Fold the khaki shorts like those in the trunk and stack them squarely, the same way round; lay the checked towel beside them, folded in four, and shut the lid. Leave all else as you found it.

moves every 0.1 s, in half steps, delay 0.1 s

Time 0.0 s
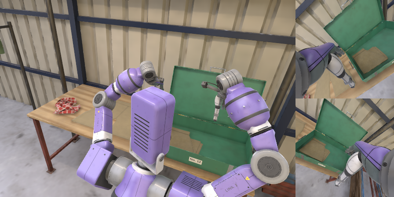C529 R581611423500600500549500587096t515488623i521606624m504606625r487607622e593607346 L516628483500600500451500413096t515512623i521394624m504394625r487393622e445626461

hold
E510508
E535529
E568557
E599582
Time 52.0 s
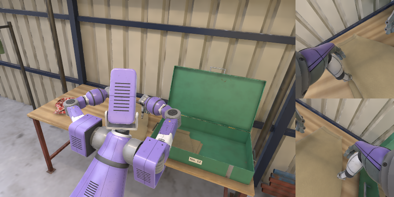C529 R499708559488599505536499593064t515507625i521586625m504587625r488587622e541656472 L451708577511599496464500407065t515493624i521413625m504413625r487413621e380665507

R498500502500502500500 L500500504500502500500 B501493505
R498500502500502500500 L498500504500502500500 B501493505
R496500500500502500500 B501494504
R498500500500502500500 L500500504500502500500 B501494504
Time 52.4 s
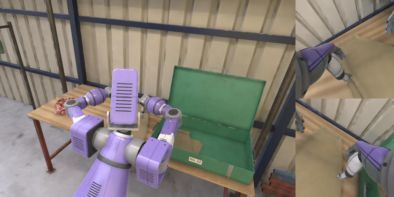C529 R500708558488599505536500593064t515507625i521586625m504587625r488587622e542656472 L451708577511599496464500407065t515493624i521413625m504413625r487413621e382665505

R498500502 B501495504
R498500500500502500500 L498500502 B501495504
R496500500 L498500502500502500500 B501495503
L498500504 B501496503
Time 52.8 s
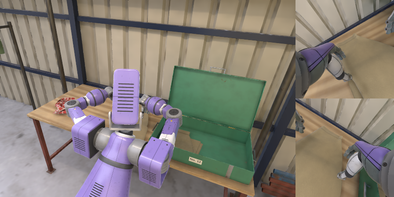C529 R500708558488599505536500593064t515507625i521586625m504587625r488587622e543656473 L451708577511599495464500407065t515493624i521413625m504413625r487413621e383665504

B501496503
R498500500 B501497502
R498500500500502500500 L500500500 B501497502
L500500502500502500500 B501497502
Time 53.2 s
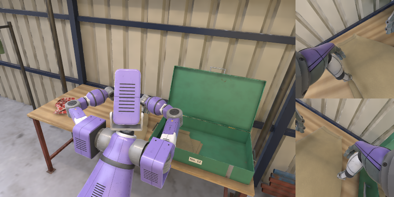C529 R500708558488599505536500593064t515507625i521586625m504587625r488587622e544656473 L452708577511599495464500407065t515493624i521413625m504413625r487413621e384665503

hold
B500499501
B500499501
R498500500
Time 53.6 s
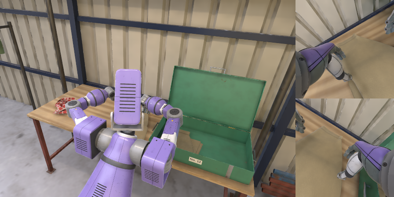C529 R499708559489599505536500593064t515507625i521586625m504587625r488587622e544656474 L452708577511599495464500407065t515493624i521413625m504413625r487413621e385665503

L500500502
hold
hold
hold
R500510502 L500510500
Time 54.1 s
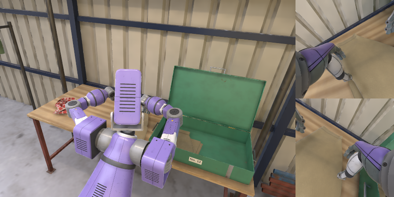C529 R499708559489599505536500593064t515507625i521586625m504587625r488587622e544656474 L452708577511599495464500407065t515493624i521413625m504413625r487413621e385665503

R498520502 L500520502
R498530504 L500530504502500500500
R498536506502500498500 L502536504
R498540506e494538504 L502540504
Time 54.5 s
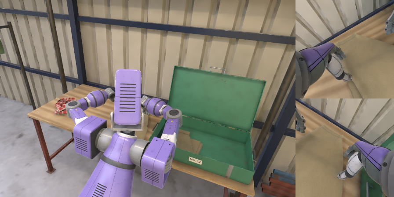C529 R499712559489599505536500593064t515507625i521586625m504587625r488587622e543658474 L452712578511599496464500407065t515493624i521413625m504413625r487413621e385667503

R496540506500502498500e492548502 L502540504502500500500
R496540506e490546502 L502540504
R496540506502500498500e490538502 L500540504502502500500
R498540506e490536502 L500540504
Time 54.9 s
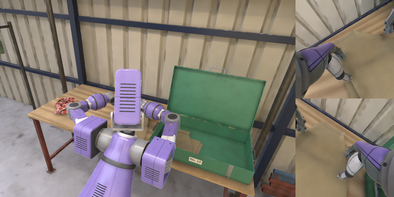C529 R498721560490599505536499593064t515507625i521586625m504587625r488587622e541667475 L452721579511599497464501407065t515493624i521413625m504413625r487413621e386669503

R498540506e488538500 L502538504502500500500
R498532504e490530500 L502532504
R498520502 L502520502502500500500
R498512500500502498500 L500512500
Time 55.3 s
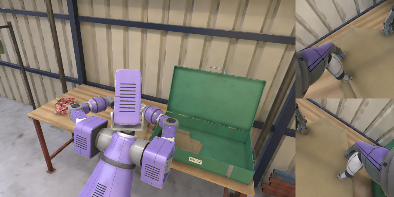C529 R498729562491599506536498593064t515507625i521586625m504587625r488587622e539675475 L452729580511599498463502407065t515493624i521413625m504413625r487413621e387672504

hold
hold
hold
R502508500 L500508500
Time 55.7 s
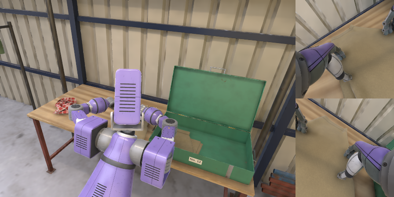C529 R498730562492599506537498593064t515507625i521586625m504587625r488587622e538675475 L452730580511599498463503407065t515493624i521413625m504413625r487413621e387672504

R500514500 L500516500
R500512500 L500512500
R500506500
Lr500499500
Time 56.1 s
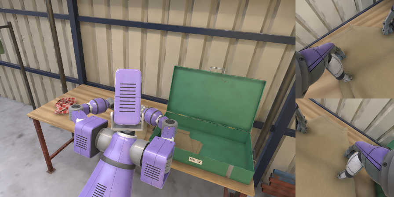C529 R498732562491599506537497593064t515507625i521586625m504587625r488587622e538676475 L452732580511599499463503407065t515493624i521413625m504413625r487413621e387673504

hold
Rt500503500i500496500m500497500r500497500 Lt500496500i500503500m500503500r500503500
Rt500505500i500494500m500495500r500495500 Lt500494500i500505500m500505500r500505500
Ri500494500r500495500 Li500505500r500505500
Ri500494500m500495500r500495500 Lt500494500i500505500m500505500r500505500
Rt500505500i500495500m500495500r500495500 Li500505500m500505500r500505500
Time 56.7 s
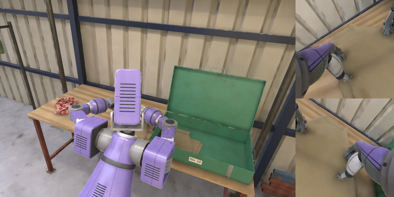C529 R498732562491599506537498593059t515509624i521581625m504584625r488582622e538676475 L452732580511599499463503407058t515490624i521418625m504417625r487417621e387673504

Ri500495500m500495500r500495500 Lt500495500i500505500m500505500r500505500
Rt500505500i500495500m500495500r500495500 Lt500495500i500505500m500505500r500505500
Rt500505500i500496500m500495500r500495500 Lt500495500i500505500m500505500r500505500
Rt500505500i500496500m500495500r500495500 Lt500495500i500505500m500505500r500505500
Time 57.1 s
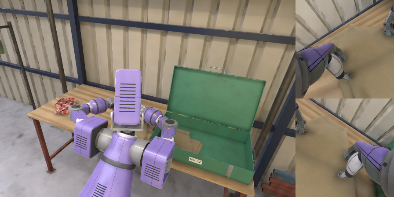C529 R498732562491599506537498593051t515511624i521575625m504579625r488576622e538676475 L452732580511599499463503407050t515488624i521424625m504422625r488422622e387673504

Rt500505500i500496500m500495500r500495500 Lt500495500i500505500m500505500r500505500
Rt500505500i500496500m500495500r500495500 Lt500495500i500505500m500505500r500505500
Rt500506500i500496500m500495500r500495500 Lt500495500i500505500m500505500r500505500
Ri500496500m500495500r500495500 Lt500495500i500505500m500505500r500505500
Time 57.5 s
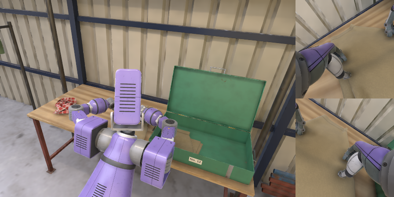C529 R498732562491599506537497593044t515513625i521570625m504575626r488570622e538676475 L452732580511599499463503407042t515485624i521430625m504427625r488427622e387673504

Rt499506500i500496500m500494500r500495500 Lt500494500i500506500m500505500r500505500
R500506500500500500500t499506500i500496500m500494500r500495500 Lt500494500i500506500m500505500r500505500
Rt500507500i500496501m500494500r500495500 Lt500494500i500506500m500505500r500505500
Rt500507499i500496500m500494499r500495500 Lt500493500i500506500m500505500r500505500
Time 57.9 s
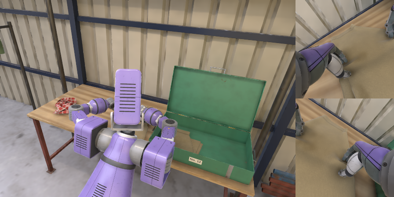C529 R498732562491599506537497593035t515517625i521565625m504570626r488563622e538676475 L452732580511599499463503407031t515481625i521437626m504433625r488434622e387673504

Rt500508500i500494500m500494500r500495500 Lt500493500i500506500m500505500r500505500
Rt500507500i500493500m500494500r500495500 Lt500493500i500507500m500506500r500506500
Rt500507500m500495500r500495500 Lt500492500i500507500m500506500r500506500
Rt500508499i500493499m500494499r500495500 Lt500492499i500507499m500506499r500506500
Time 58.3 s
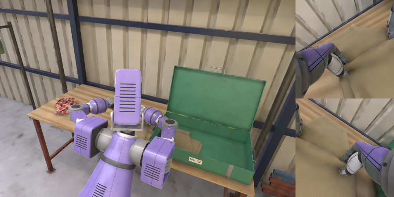C529 R498732562491599506537497593024t515523625i521559626m504565626r488558622e538676475 L452732580511599499463503407022t515477625i521443626m504437626r488439622e387673504

Rt500509499i500493499m500494499r500495500 Lt500495499i500508498m500507499r500506499
Ri500493499r500494500 Li500507498m500507499r500506499
Rt500503499i500493499m500495500r500494500 Lm500506499r500506499
Ri500495499m500495500 Lm500506500r500505500
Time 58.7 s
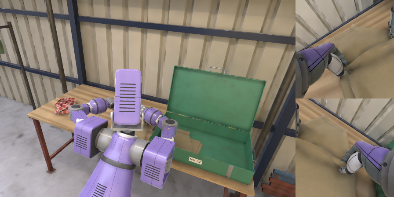C529 R498732562491599506537497593016t515526625i521555626m504559625r488552622e538676475 L452731580511599499463503407013t515475625i521450626m504444626r487446622e387673504

Ri499497499 Lm500506499r500505500
Rm500494500r500498499 Lm500504499r500504500
Lt501479495i499509497m500505497
Lt503464487i497518492m501509495
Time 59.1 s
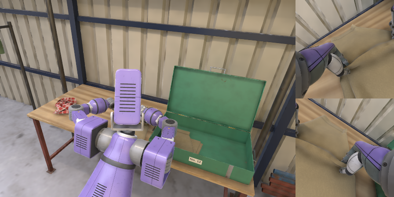C529 R498732562491599507537497593015t515524625i521551626m504555626r487548622e538676475 L453731580511599499463503407011t515475625i521451625m504447626r487451622e387673504

Rt502522495i499488496m500495497 Lt505454478i496524487m501513493
Rt504537487i498479490m500491494 L498508500t505456478i496525486m501513493
Rt506547478i497473485m501487492 Lt505456477i496524486
Lt505456477m502512494
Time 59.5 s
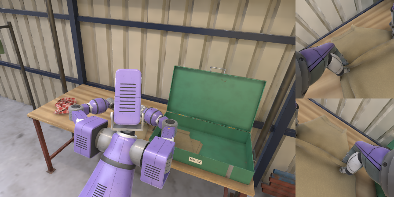C529 R498732562491599507537497593005t514529624i520547625m504552625r487547622e538676475 L453731580511599499463503407003t516470624i521453625m503450624r487452622e387673504

Rt506542479 Lm500513494
hold
Rt506542479m497489495 Lt505456477
Rm497488495
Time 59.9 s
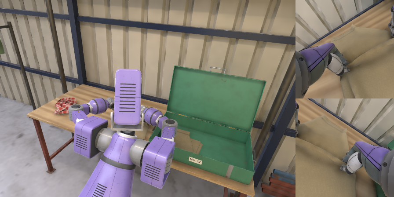C529 R498732562491599507537497593003t515532624i522549625m508551624r487548622e538676475 L453731580511599499463503407003t516469624i521452625m505451625r487452622e387673504

Lm501513493
hold
Rt506542478 Lt505456477
R500506500m497488493 L498508500t505455477
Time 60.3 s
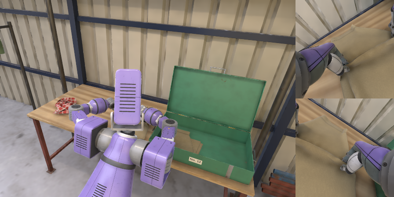C529 R498731562491599507537497593003t515532624i522549625m508550625r487548622e538676475 L453731580511599499463503407002t516469624i521452625m503451625r487452622e387673504

R500498500 L498500500
R502488500500500500500m499487493 L496488500500500500500
R500474500502500500500t506543478 L498474500502500500500
R500462500 L500464500
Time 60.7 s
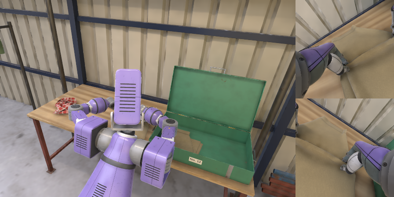C529 R498730562492599507537497593002t515532624i522549625m502549625r487548622e538675475 L452730580511599499463503407002t516468624i521451625m503451625r487452622e387673504

R500458500502500498500 L500458500502500498500
R500460500502500498500m503487493 L500458500502500498500
R500460500504500500500 L500460500502500500500
R500458498e508474500 L500458500504500500500
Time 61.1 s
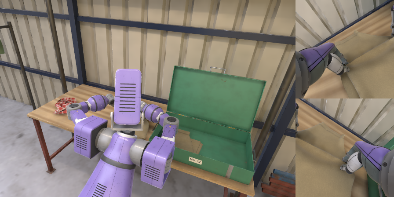C529 R498721562492599509537495593002t515532624i522550625m503550625r487548622e540671475 L452721580512599501463505407002t516468624i521451625m503451625r487452622e385670503

R500458498502500500500e506472500 L500458500
R500458500502500498500 L498458500502500498500
R500460500502500498500 L500460500502500498500
R500460500 L500462498
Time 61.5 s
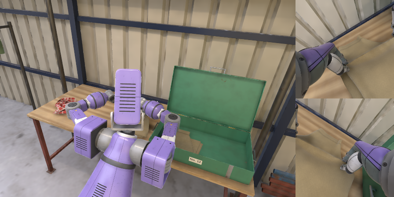C529 R498712562493599511537493593002t515532624i522550625m503550625r487548622e541666475 L452712580512599503463508407002t516468624i521451625m503451626r487452622e384668502

R500468500502500500500 L500468498502500500500
R500478500 L500478500
R500488500 L500490500
hold
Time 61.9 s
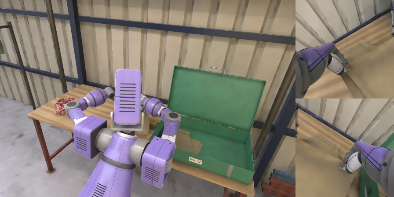C529 R498706562493599512537491593002t515532624i522550625m503550625r487548622e541663475 L452706580513599504463509407002t516468624i521451625m502451626r487452622e384666502

hold
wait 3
R500484500502500498500 L500484500502500498500
R500466498 L500466500e496482498
R500448498504500498500e504470498 L498448498504500498500e496480496
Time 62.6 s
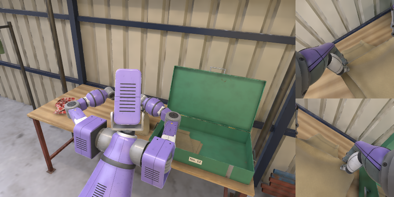C529 R498705562494599512537491593002t515532624i522550625m503550625r487548622e541662475 L452705580513599505463509407002t516468624i521451625m502451626r487452622e384666502

R502438498506500498500e502462496 L498436498506500498500e496484500
R500430498506500498500 L498430498506500498500m503514492e500482500
R498434498504500498500 L500432498504500498500
R498432498504500498500i496473485e494458496 L500432500504500498500
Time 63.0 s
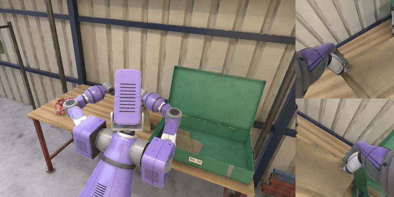C529 R498692562495599516537487592002t515533624i522550626m503550625r487548622e542655474 L452692580515599508464513408002t516468624i521451625m503451626r487452622e383662502

R500432498506498498500e496448492 L500432500506500498500e504486502
R500430498508500498500e496450490 L500430498508500498500e506484502
R500432498506500498500e494462492 L500434498506500498500e506482502
R500430500506500496500e492468492 L500430498506500496500e504482504
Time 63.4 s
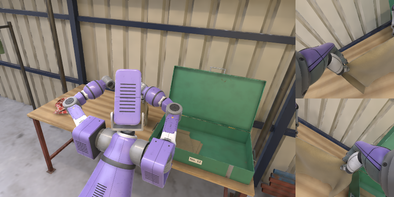C529 R498677561497598520536482591002t515533624i521550626m503550625r487548622e541646473 L452677580516598513464518408002t516468624i521451625m503450626r487451622e384658502

R500432500508500496500e492468492 L500432498508500498500e506480502
R502434498508500496500e492466492 L500434498508500498500
R504430496508500498500 L502430496506500498500
R508432492506500498500 L508432494506502496500
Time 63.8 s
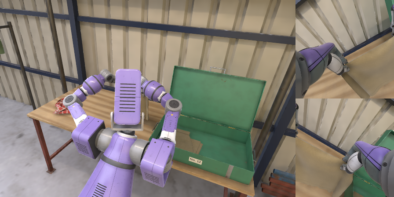C529 R498662562499597526536476590002t515533624i521550626m503550625r487548622e539638471 L452662579518597518464524410002t516467624i521450625m503450626r487451622e385654502

R516434490506502498500 L516434492506502498500
R522438489506502498500 L522438491506500498500
R528440487504500498500 L528440487506500498500
R532442483504500498500 L532442483506502498500
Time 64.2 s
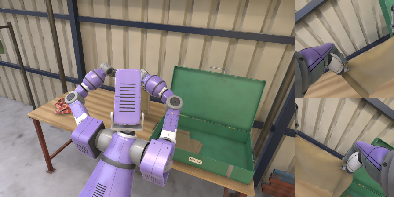C529 R501648560501595530536472589002t515533624i521550626m503550625r487548622e540632469 L455648578520595522464528411002t516467624i521450625m503450626r487451622e389649504

R537450479506502498500 L539448481506502498500
R545456475506502496500 L547456479506500498500e522474505
R553466473506502496500 L553468475506500498500
R557480471 L557480473504502498500
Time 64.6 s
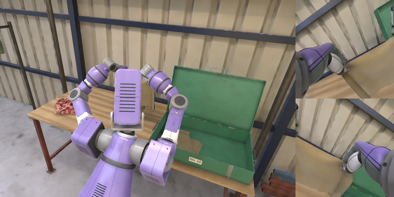C529 R509637556503594534536468587002t515533624i521550626m503550626r487548622e546628464 L464637574522594526464533413002t516467624i521450626m503450626r487451622e395644506

R561492472504502500500 L561490474502502498500
R561498472 L563496476502502498500
R563496472 L563498474
R563496472500500498500e549504467 L561498474502502500500
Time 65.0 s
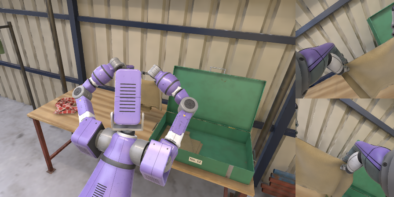C529 R522634549504593537537465586002t515533624i521550626m503550626r487548622e558629459 L477634569523593528463535414002t516467624i521450626m503450626r487451622e401641508

R561498472500502498500e547506465 L563498474
R561498472e545506463 L563498474
R563500474500502500500 L563498476502502498500
R563498474 L563498476e540482505
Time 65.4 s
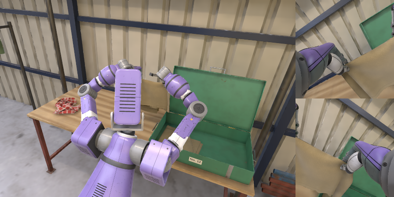C529 R536634543505593537537464585002t515533624i521550626m503550626r487548622e568631451 L491634563524593528463536414002t516467624i521450626m503450626r487451622e409639511

R563498474 L565498476
R565498474502500500500 L565496476
R563498474502502500500 L563500476502502500500
R563498474 L563500476
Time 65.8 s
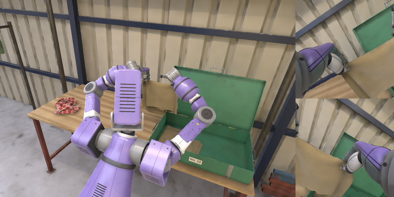C529 R549633538505592538538463585002t515533624i521550626m503550626r487548622e577634444 L505633558525592529462537415002t516467624i521450626m503450626r487451622e418635512

R563498476500502498500e529508461 L565500478
R565500478 L565500480500502500500
R563502478 L565500480e550488495
R565504480 L565502482e554488493
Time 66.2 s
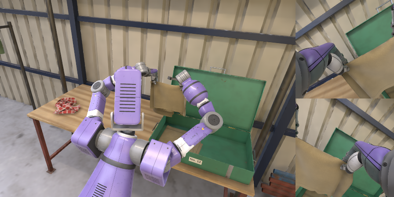C529 R563633532506592538539462584002t515533624i521550626m503550626r487548622e583636436 L519633553525592529461537416002t516467624i521450626m503450626r487451622e430633512

R565502480500502500500 L565504482e552490491
R565504480 L564506484502502498500e554492491
R565508482 L564506484
R564510484500502500500 L564508486500502500500
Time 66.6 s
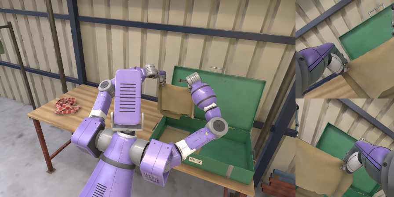C529 R577634528506592538539463584002t515533624i521550626m503550626r487548622e588640429 L533635549525592529461538416002t516467624i521450626m503450626r487451622e442631510

R564510486 L564510488
R566510486 L566512488
R562510488 L562512490
R550508491502502500500 L550510491
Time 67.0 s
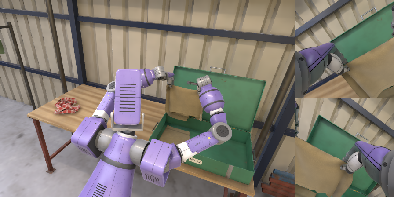C529 R593637524506592538540463584002t515533624i521550626m503550626r487548622e591644423 L549637546525592529460537416002t516467624i521450626m503450626r487451622e458631506

R534506495 L534506495502502500500
R516504496 L516502498
hold
L498498500500500498500
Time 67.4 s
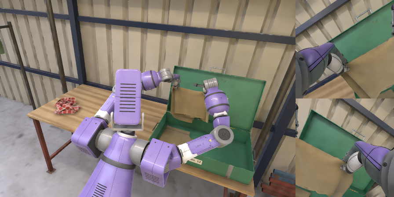C529 R600638523507592538541462583002t515533624i521550626m503550626r487548622e592645422 L555638545525592529459538417002t516467624i521450626m503450626r487451622e463632504

hold
hold
hold
hold
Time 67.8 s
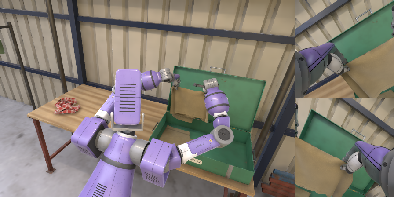C529 R600638523507592538541462583002t515533624i521550626m503550626r487548622e592645422 L555638545526592529459538417002t516467624i521450626m503450626r487451622e462632504

E499500
E486500
E459500
E426500
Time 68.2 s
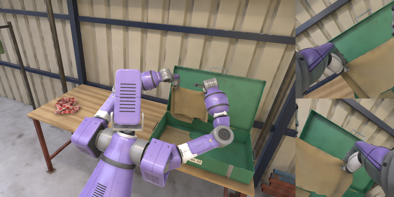C529 R600638523507592538541462583002t515533624i521550626m503550626r487548622e592645422 L555638545526592529459538417002t516467624i521450626m503450626r487451622e462632504

E398500
E384500
E388500
E411500
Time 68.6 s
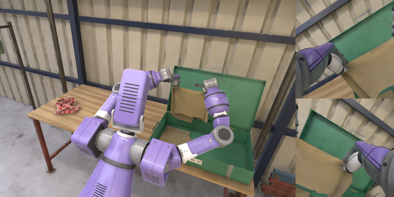C529 R600638523507592538541462583002t515533624i521550626m503550626r487548622e592645422 L555638545526592529459538417002t516467624i521450626m503450626r487451622e462632504

E446500
hold
hold
hold
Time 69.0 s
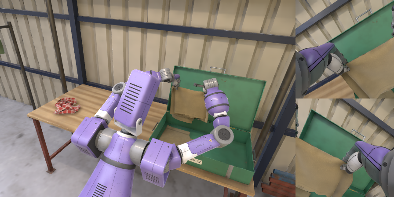C529 R600638523507592538541462583002t515533624i521550626m503550626r487548622e592645422 L555638545526592529459538417002t516467624i521450626m503450626r487451622e462632504

hold
hold
hold
hold
